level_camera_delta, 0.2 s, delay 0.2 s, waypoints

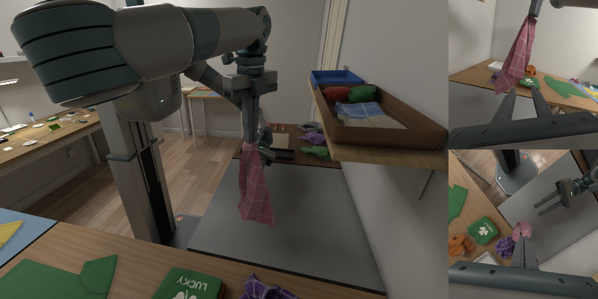R 57 240 523, 0 100 0, 87 0 49, 1. L 68 448 637, -35 19 -92, -88 -41 25, 40. Camera 1377, -2 46 89, 100 5 0

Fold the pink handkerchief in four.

R498500501500495500501 L503498501498502497500
